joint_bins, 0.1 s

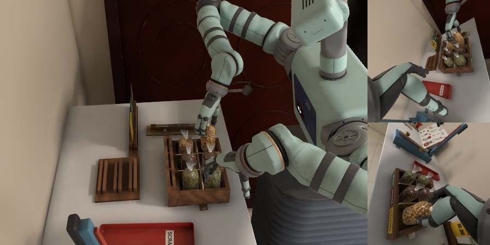R joints 103 63 -78 140 84 -73 84, 394 -44 131, 1 -1 -100, 71 71 0, 32, tips 13 14 105, 18 58 105, 3 58 106. L joints 75 117 -40 131 141 -65 13, 396 267 250, 1 0 -100, -71 71 -1, 81, tips 13 10 103, 18 -89 104, 3 -89 106. Torso joints 166. Base. Camera 545 837 923, -7 -76 -65, -100 9 0

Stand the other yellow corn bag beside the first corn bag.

122 127 126 127 120 129 128 91 128 128 128 128 128 128 128 128 128 128 128 128 128 128 128 128 255 128 128 128 128 128 128 128 128 128 128 128 128 128
